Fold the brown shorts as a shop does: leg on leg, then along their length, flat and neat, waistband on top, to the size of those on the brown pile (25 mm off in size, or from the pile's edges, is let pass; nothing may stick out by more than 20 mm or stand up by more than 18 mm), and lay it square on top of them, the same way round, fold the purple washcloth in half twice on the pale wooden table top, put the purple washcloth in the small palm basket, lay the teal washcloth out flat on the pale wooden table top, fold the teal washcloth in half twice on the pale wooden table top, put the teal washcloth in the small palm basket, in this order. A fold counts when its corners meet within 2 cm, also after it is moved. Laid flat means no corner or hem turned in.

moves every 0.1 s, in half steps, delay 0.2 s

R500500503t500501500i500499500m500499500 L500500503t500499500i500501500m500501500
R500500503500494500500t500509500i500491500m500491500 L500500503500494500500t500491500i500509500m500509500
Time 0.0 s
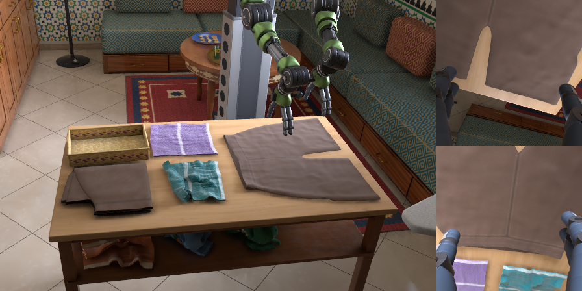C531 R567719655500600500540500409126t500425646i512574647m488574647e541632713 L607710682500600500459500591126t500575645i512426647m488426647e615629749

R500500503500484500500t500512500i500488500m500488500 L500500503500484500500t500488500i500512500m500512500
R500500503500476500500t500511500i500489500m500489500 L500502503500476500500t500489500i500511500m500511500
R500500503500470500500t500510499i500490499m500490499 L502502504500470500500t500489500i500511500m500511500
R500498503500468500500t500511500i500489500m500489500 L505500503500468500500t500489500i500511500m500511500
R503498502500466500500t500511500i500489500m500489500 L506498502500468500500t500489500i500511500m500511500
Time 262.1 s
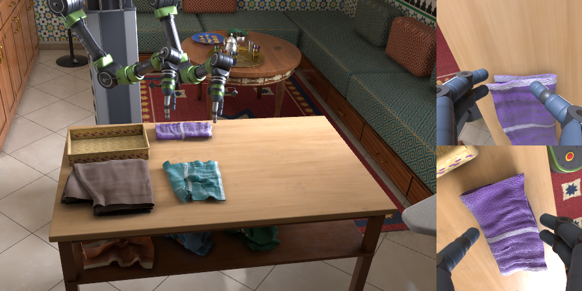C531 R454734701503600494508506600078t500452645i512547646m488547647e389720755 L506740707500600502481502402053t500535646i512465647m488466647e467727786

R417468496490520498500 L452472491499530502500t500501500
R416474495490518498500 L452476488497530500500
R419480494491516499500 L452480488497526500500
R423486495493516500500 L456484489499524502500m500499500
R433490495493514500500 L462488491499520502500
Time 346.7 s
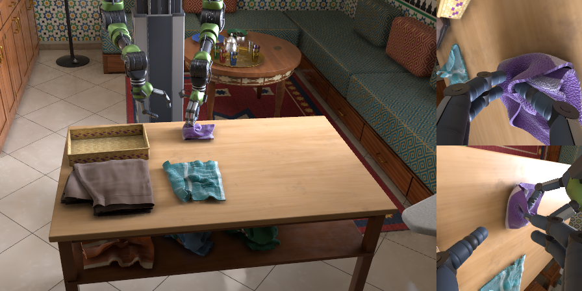C531 R448731696566574507571434525055t500463646i512536647m488536646e387663773 L479746697480575436522567571011t500515646i512489647m488486647e497663800

L501504508t500494500i500506500m500506500
Lt500494499i500507499m500506499
Lt500497499m500507499
Lm500508499
Lt500494497m500504498
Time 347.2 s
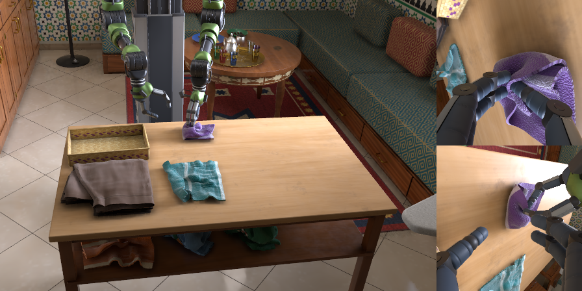C531 R448731696566574507571434525055t500463646i512536647m488536646e387663773 L480746698480575436522567571001t500510647i512494648m488492648e497663801

Lt500490496i500508496m500505497
L499502504t500488495i500509496m500506496
L499500509500498500500
L498496513500494500500
L496492519500490500500
L496490524500488500500
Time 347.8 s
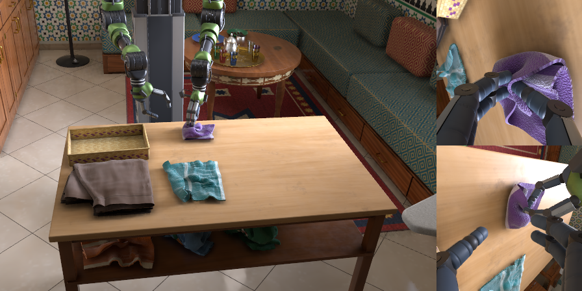C531 R448731696566574507571434525055t500463646i512536647m488536646e387663773 L480746699481575436522567571000t500511647i512495648m488494647e498663802

L495488528500488500500
L495486531502486501500
L494484530503484500500
L492484529503484500500
L492484526500484500500
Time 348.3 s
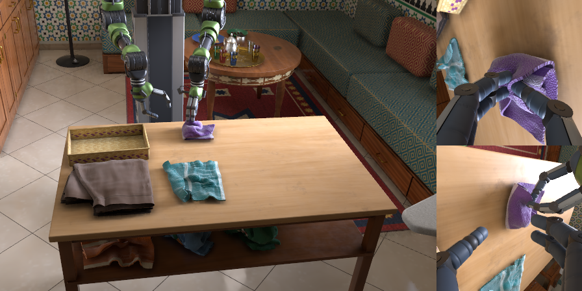C531 R448731696566574507571434525055t500463646i512536647m488536646e387663773 L479744704486575435515566573000t500511647i512495648m488494647e499662807

L494484525502484501500
L493484520502486501500
L493484517503488500500
L494488515501490498500
L495490511500492500500
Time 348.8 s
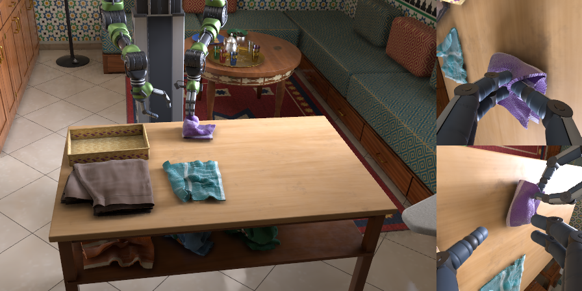C531 R448731696566574507571434525055t500463646i512536647m488536646e387663773 L478739710495576435506565576000t500511646i512495648m488494647e501661812

L497494508500494500500
L498498503
hold
hold
R498498503498500499500 L502488501497500500500
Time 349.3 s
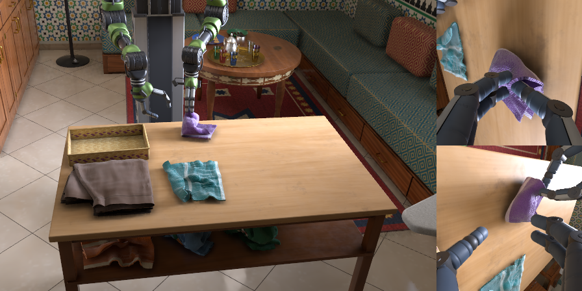C531 R448731696566574507571434525055t500463646i512536647m488536646e387663773 L477737712499577436502564576000t500510646i512495648m488494647e502661813

R495496504497498498500 L504474501
R494492505494498498500 L508458499493498500500
R491490506492498497500 L510446497493496500500
R490488508491500496500 L512436496490496500500
R488488506489500495500 L516426494488496499500
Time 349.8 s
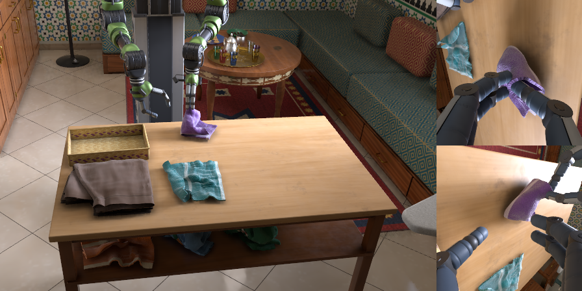C531 R447730696567574505570434527055t500463646i512536647m488536646e387663775 L478732711499575434501566575000t500510646i512495648m488494647e503661815

R488486506489498495500 L521420495487496498500
R487484508488498496500 L523416492487496498500
R487482508486498495500 L526414491486494500500
R486482510486498495500 L529414491486494500500
R486482510487498494500 L532414489484494499500
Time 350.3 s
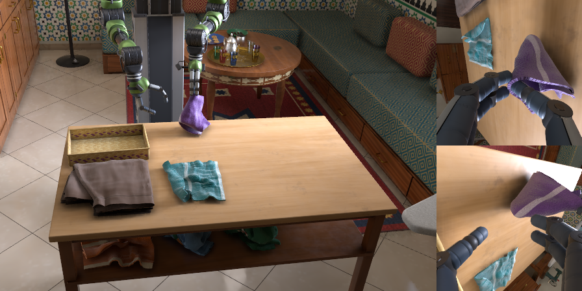C531 R444726698570572500568434533055t500463646i512536647m488536646e384662781 L482714709502569427499573569000t500510646i512495648m488494647e504659821

R486484510487498494500 L534418487484494499500
R485484507486498495500 L536424486484494499500
R485484507486498495500 L536430486486496500500
R487484508487498494500 L536438486486496500500
R487486508489500495500 L534444487486496500500
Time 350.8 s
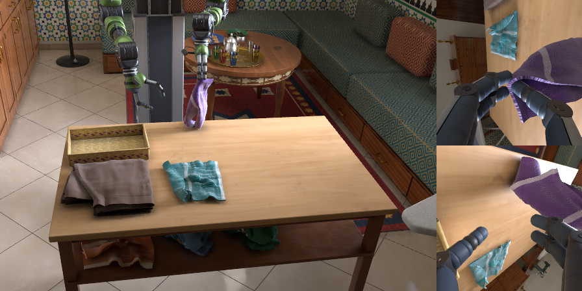C531 R441722699573568494564435541055t500463646i512536647m488536646e382660788 L490695706505560420497580560000t500510646i512495648m488494647e502658825

R490488508491500496500 L531454487488496499500
R491490506491498496500 L528460488490496500500
R492490504492498497500 L524470490491496499500
R492494504494498498500 L520478492
R496496502497500498500 L512488496496498499500
